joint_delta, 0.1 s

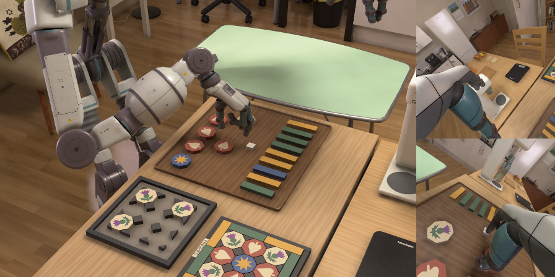R joints 56 17 -68 125 7 -96 55, 485 146 59, 0 0 -100, 94 34 0, 42, tips 21 15 153, 21 101 155, 9 54 92. L joints 93 49 -31 106 58 -106 33, 740 325 499, 0 0 -100, -100 0 0, 119, tips 22 14 152, 30 -130 154, 6 -130 154. Torso joints 465. Camera 1594 -889 1135, -62 52 -59, 65 76 -1

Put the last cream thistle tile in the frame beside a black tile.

R498439468473465473517499t500500500i500500500m499500500 L500500501500500500500500
